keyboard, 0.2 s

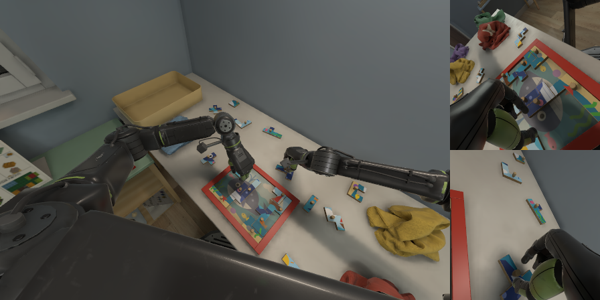R 265 560 322, 0 100 0, -4 0 100, 14, tips 15 26 124, 15 67 126, 6 43 74, -10 41 66, -21 39 59. L 49 537 267, 0 100 5, -61 -4 79, 14, tips 15 -27 125, 15 -67 126, 6 -44 74, -10 -40 66, -22 -39 59. Base. Camera 606, 0 81 59, 100 0 0

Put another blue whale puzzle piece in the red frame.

L> a16 f1 w15 k1 q14 x1
